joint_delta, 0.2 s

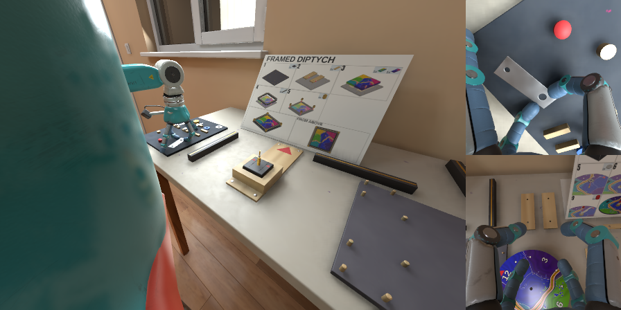R joints 53 56 -34 114 -130 81 -1, 558 -244 1104, 68 14 -72, -34 -81 -48, 57, tips 0 -35 123, 36 0 123, 0 36 123, -36 0 123. L joints -21 58 19 105 -119 94 121, 241 589 857, -1 0 -100, -56 83 1, 19, tips 0 16 111, 91 0 113, 0 -16 111, -93 0 112. Torso joints 502. Base. Head 57 33. Camera 124 74 1116, 46 70 -54, 84 -55 0

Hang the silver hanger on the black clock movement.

R501499499499500501500501t500500499i500500500m500500500r500500500 L501500499499500499500485t500491494i494500504m500515491r504500503 B500500500
